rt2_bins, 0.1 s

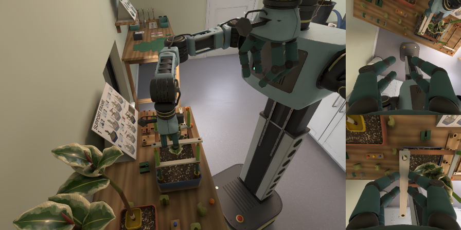R 515 -19 333, -1 0 -100, -33 -94 0, 12, tips 19 -12 130, 19 15 131, -19 14 131, -19 -14 131. L 344 140 624, 0 0 -100, 0 -100 0, 30, tips 19 23 131, 19 -23 131, -19 -23 131, -19 23 131. Base. Camera 676 389 834, -31 -69 -65, -89 45 -6

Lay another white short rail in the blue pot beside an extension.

0 128 127 127 128 128 128 255 128 128 128 128 128 128 128 128 128 128 128 128 128 128 128 128 128 128 187 128 128 128 128 128 128 128 128 128 128 128 128 128 128 128
